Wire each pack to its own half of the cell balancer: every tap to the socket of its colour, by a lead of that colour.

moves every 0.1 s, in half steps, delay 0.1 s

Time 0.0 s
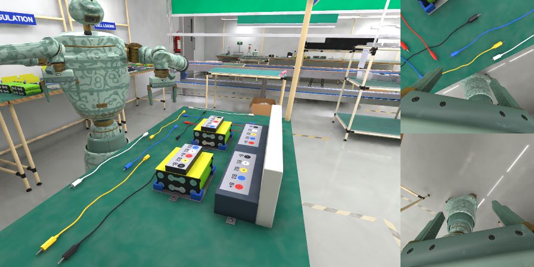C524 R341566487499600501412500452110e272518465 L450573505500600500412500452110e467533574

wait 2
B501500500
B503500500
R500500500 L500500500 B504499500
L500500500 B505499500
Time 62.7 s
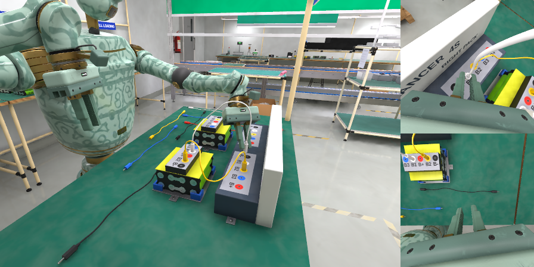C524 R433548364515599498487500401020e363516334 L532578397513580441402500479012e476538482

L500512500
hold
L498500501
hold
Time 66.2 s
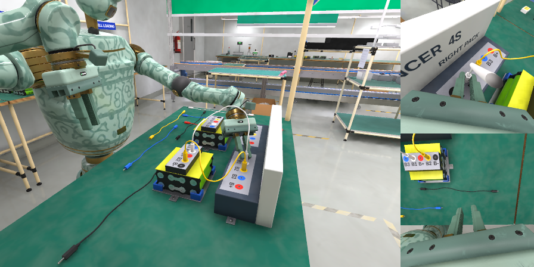C524 R433547365515599498487500401020e363516334 L533586395516568429402501479013e475549487

L495530507
L495506510
L494498508
L494494508
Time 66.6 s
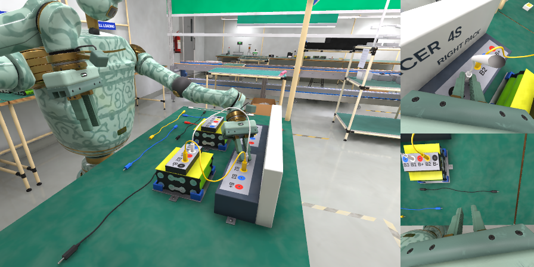C524 R433548364515599498487500401020e363516334 L533588395515570430402500479012e475549487

L495492507
L495490507
hold
hold
hold
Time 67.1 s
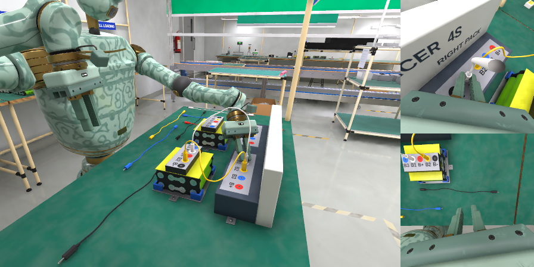C524 R433548364515599498487500401020e363516334 L533588395515571432402500479012e475548486

L495490507500502500510
hold
hold
L498502501
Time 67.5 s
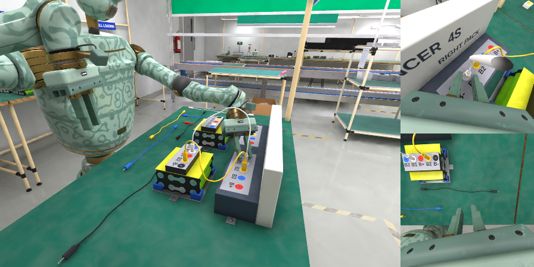C524 R433547365515599498487500401020e363516334 L532586396514571431402501480022e475548487

hold
hold
hold
R497512487500494500512 L499494514
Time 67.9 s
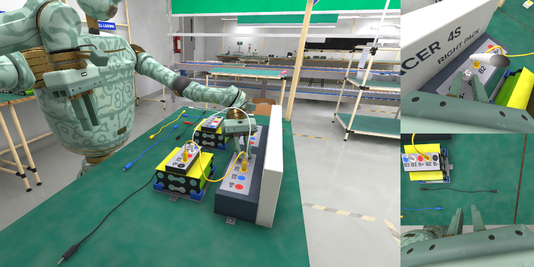C524 R433548364515599498487500401020e363516334 L532586396514571432402500480022e475549487

R494526474500486500500 L498488531
R494528471498474501500 L501484547
R494524474498466501500 L503480558
R495522478500466500500 L500464568
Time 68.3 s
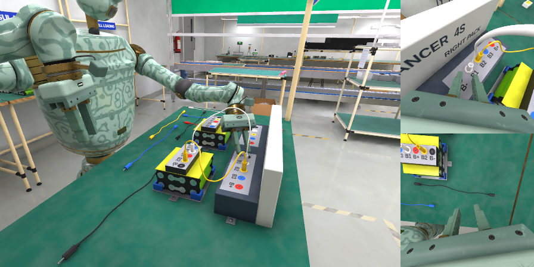C524 R432553359515599500502500400032e359518335 L532584404514572432402501480022e477553494

R495522478500464500500 L494446576
R495520478500464500500 L488438579501498502500
R495520478500464500500 L481436579504494502500
R496520480498464501500 L474444583508490503500
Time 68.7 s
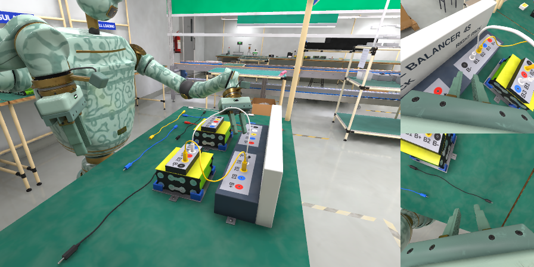C524 R431558354514599505529501404032e355519336 L531572420516572432402501478022e481557510

R493520480497464503500 L469452587512484505500
R494520481497464505500 L466460592515480505500
R496518480495466510500 L463464592516478507500
R497518481490468513500 L463466595518476508500
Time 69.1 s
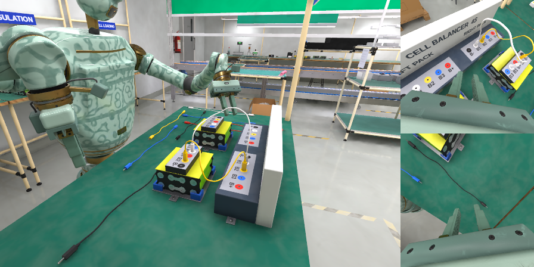C524 R430562350509599507554501416032e354520336 L524563440522578442406501465022e484555527

R496516483486470515500 L463468595519476510500
R496516483485470516500 L461466596519476510500
R496516483485472516500 L461466596518476511500
R497516484482472516500 L463468595517476514500
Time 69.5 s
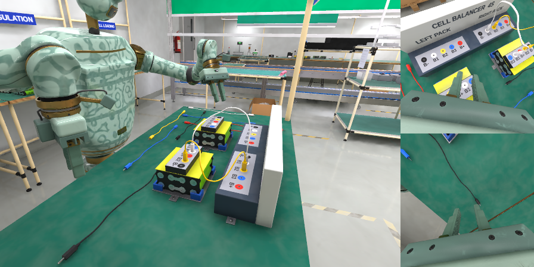C524 R430566346498600498572500431032e359520335 L515555460527586457414501448022e486546543

R497516484480472514500 L461468596517474514500
R497516484482472513500e520496496 L461466596517474514500
R495516485480472514500e519494497 L461466599516474515500
R496516483476476512500 L461466596515476514500
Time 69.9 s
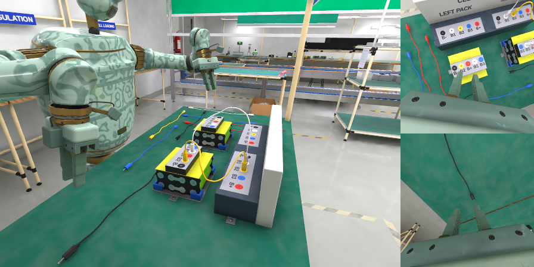C524 R429570342489598483585500448032e364520334 L507549481525593473426500433022e484531558

R496522480474480512500 L461468596513476515500e467448560
R495524478472486513500 L461470596514474517500e461456562
R496526477468492514500 L460474600514474517500
R496526477466496513500 L461484599510480515500
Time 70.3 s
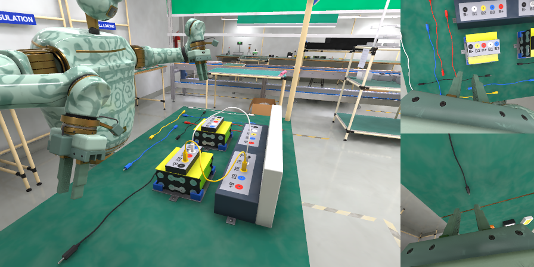C524 R428575337483590461592500460032e368520334 L499542502519597486440500420022e476520573

R495530478468498514500 L461498596508484512500
R496532480466500516500 L466512584505488509500
R496534480466500513500 L472522566
R496536480471500512500 L479524547
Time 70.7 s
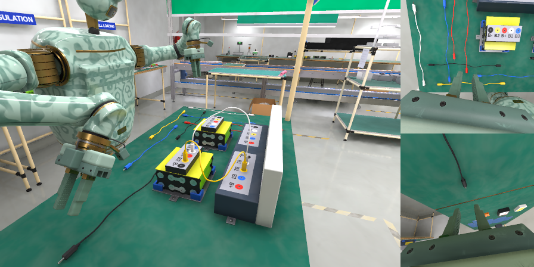C524 R427582332474575439592500461032e378523333 L491543522513599492449500414022e462517587

R495538478477500510500 L486522530
R497536481487500506500 L495514515501498502500
R498530488
R498518494
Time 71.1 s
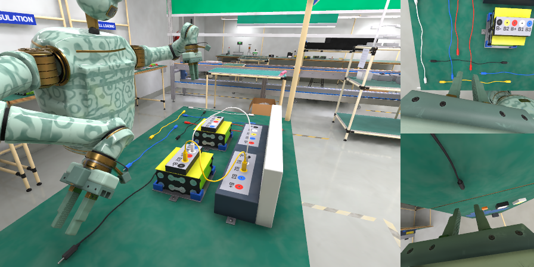C524 R427590328469564430592501460032e385526334 L489548527512599493450500414022e454518593

hold
hold
hold
hold
R497516503500500500491
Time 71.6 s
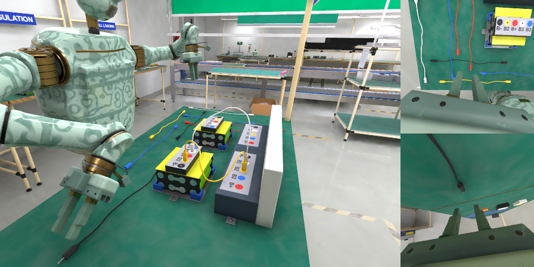C524 R427592328470564430592500461032e384528334 L489547527512599493450500414022e454518593

R497534505499498498500
R498544504
R497544503
R497538503
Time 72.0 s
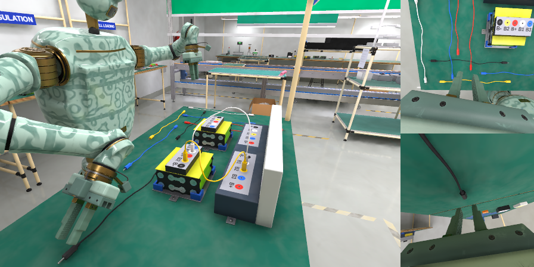C524 R426598328471564429592500461023e386531335 L489547527512599493450500414022e454518593

R498532501
R500520500
R500514500
hold
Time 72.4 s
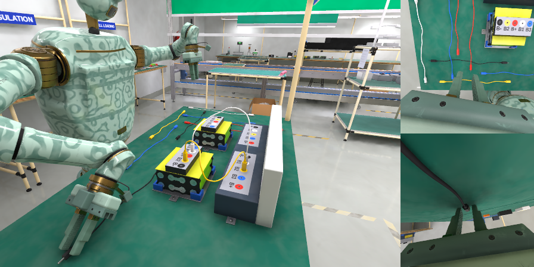C524 R426605328470564429592500461023e387534336 L489547527512599493450500414022e454518593

R498504501500498500477
hold
hold
hold
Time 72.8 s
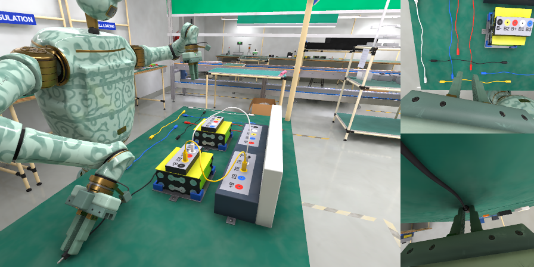C524 R426606329471564429593500462013e388534336 L489547527512599493450500414022e454518593

hold
hold
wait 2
R502478499
R497450500502502499500
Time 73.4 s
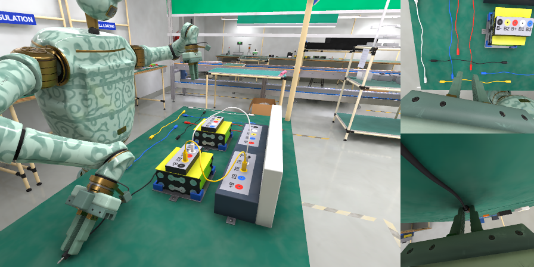C524 R426605329471564429593500462013e388534336 L489547527512599493450500414022e454518593

R478422508502508499500
R458410515500514500500
R439414521498524501500
R424428525498532501500
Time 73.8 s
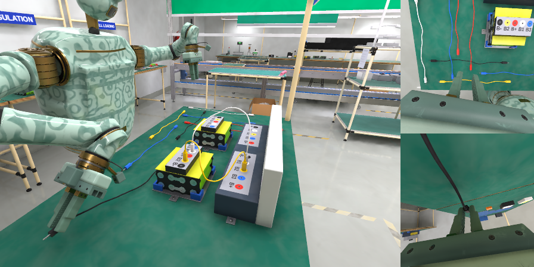C524 R420588331467565431590499456013e381527334 L489547527512599493450500414022e454518593

R419442532501536502500e473436499
R419450540501540502500e479432503 Le501500502
R427456557501540502500e494442505 Le501500502
R443462575500540503500e512458505
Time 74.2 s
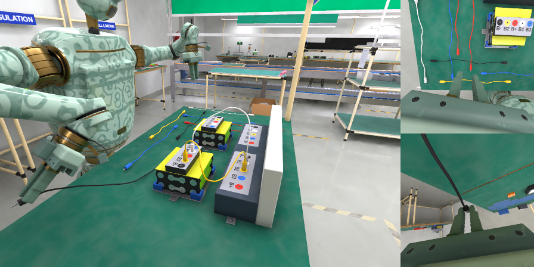C524 R403576338450565443575499434013e374514334 L489547527512599493450500414022e454518593

R466468590500542503500e543456508
R487478598500542503500e571454513
R505486601501540502500e580468516
R516492602502540499500
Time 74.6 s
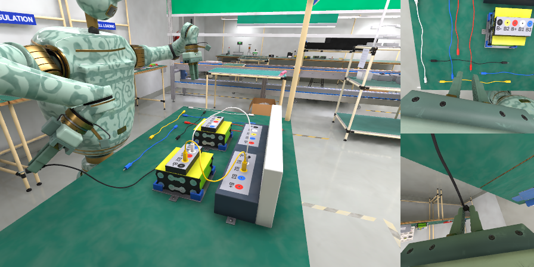C524 R397570358435564459553499415013e382504336 L489547527512599493450500414022e454518593

R525496600502540499500
R533498598502540499500e582470535
R542498593503538495500e576452546
R549496585505536490500e566424562
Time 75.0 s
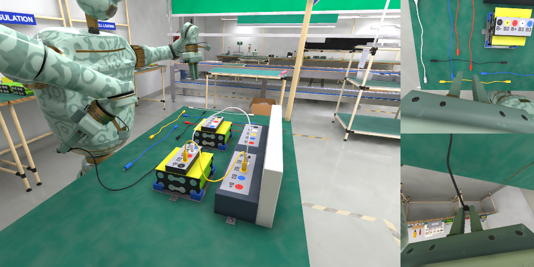C524 R403569379426564479526499403013e400499341 L489547527512599493450500414022e454518593

R553498568506530479500e532446541
R555498553504522468500e498496501
R554498538504516465500e482522479
R555496527504510462500e480520480
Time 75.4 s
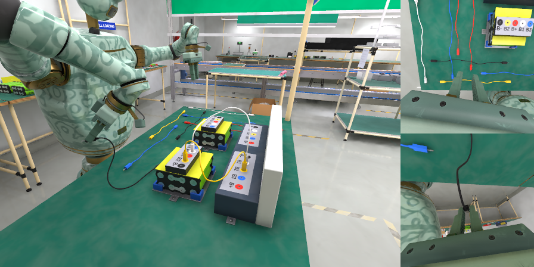C524 R414569393436577495507499400013e409490349 L489547527512599493450500414022e454518593

R555496519502506462500e481512484
R556496513502504462500e484504490
R555498506502502462500e481500490
R555496500502500462500
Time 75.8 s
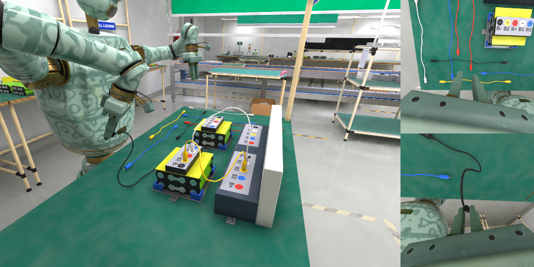C524 R427568397460592498503500400013e405493346 L489547527512599493450500414022e454518593

R556494494502500462500
R556494492500500460500
R553496489500500460500
R554496486502500462500
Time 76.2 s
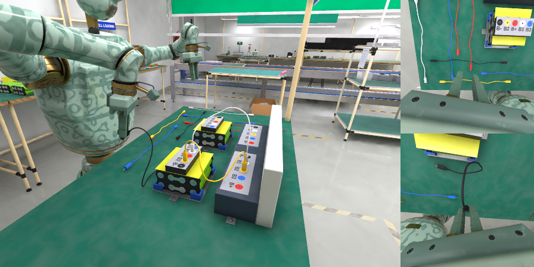C524 R439567396488599499503499400013e400494343 L489547527512599493450500414022e454518593

R554494483502500462500
R554494483500500460500
R553496481500500460500
R554496480502500462500
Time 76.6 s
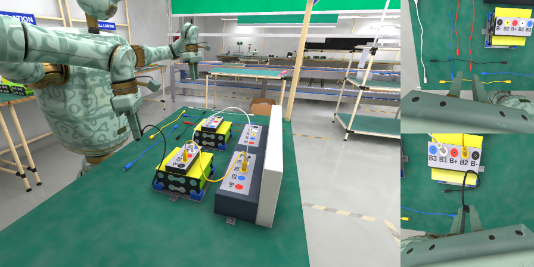C524 R451566392517598500503500400013e394498339 L489547527512599493450500414022e454518593

R554496480502500462500
R553494481500500460500
R555496482500500460500
R560498481502500462500
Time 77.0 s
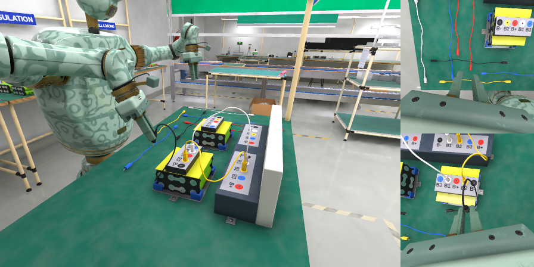C524 R463565388545589501503500400013e388505336 L489547527512599493450500414022e454518593

R564508477501500467500
R564518477499500474500
R554528480500500484500
R535534489
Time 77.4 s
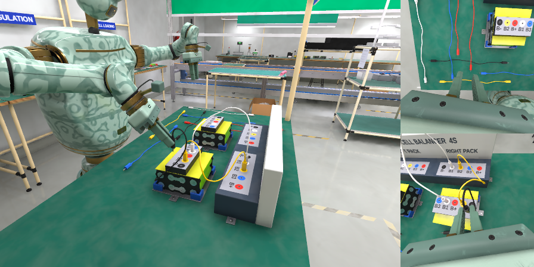C524 R477568383563578502503500400013e388512335 L489547527512599493450500414022e454518593

R520530493
R512522495
R504514499
hold
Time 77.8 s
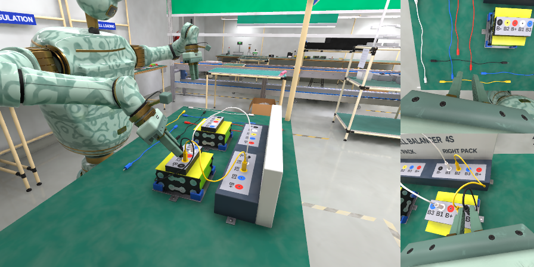C524 R482574382564577502503500400013e392515336 L489547527512599493450500414022e454518593

hold
R500500500
hold
hold
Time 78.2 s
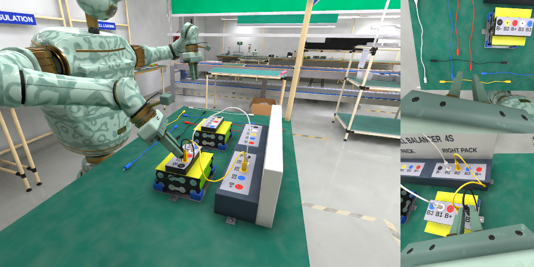C524 R482574382564577502503500400013e392515336 L489547527512599493450500414022e454518593

hold
R497504497
R498510494
R499520496e503504500
